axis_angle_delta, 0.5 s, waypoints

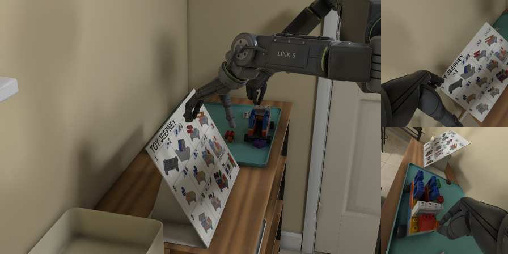R 326 -458 878, 0 1 -100, 77 63 0, 0, tips 13 32 104, 14 47 106, 5 37 63, -9 33 56, -18 33 50. L 483 258 1118, 0 0 -100, -91 42 0, 81, tips 13 10 103, 18 -89 104, 3 -90 105, -11 -90 102, -24 -88 86. Base. Camera 465 1296 1570, 6 -91 -41, -100 -6 -1

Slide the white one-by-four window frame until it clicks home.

right position: 0.0 0.0 0.9; rotation: -0.45 0.83 0.34 0.1; thumb: 0.0 0.0 0.0; index: 0.0 0.1 -0.1; middle: 0.0 -0.1 -0.1; ring: 0.0 0.0 0.0; little: 0.0 0.0 0.0
left position: 0.0 0.0 0.0
base: 0.0 0.0 0.0
